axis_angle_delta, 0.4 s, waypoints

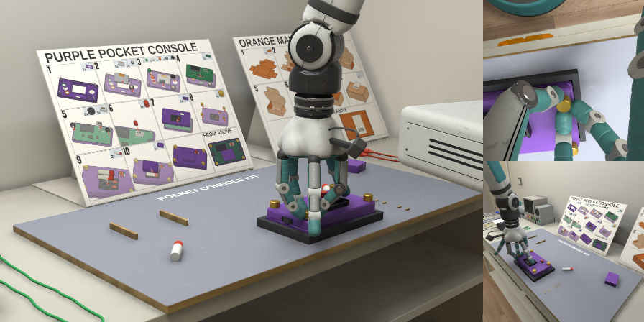R 331 239 60, 0 0 -100, 73 69 0, 12, tips 0 -13 147, 102 -33 138, 9 11 147, -9 12 146, -102 -34 138. Base. Camera -617 859 424, 86 -45 -25, -46 -89 2

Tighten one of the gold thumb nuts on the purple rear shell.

position: 0.0 0.0 0.0; rotation: 0.00 0.01 -1.00 47.9; gripper: 0.0; thumb: 0.0 0.4 -0.2; index: 0.4 -0.1 -0.4; middle: -0.4 -0.2 -0.2; ring: 0.2 -0.3 -0.2; little: -0.5 -0.1 -0.4
base: 0.0 0.0 0.0
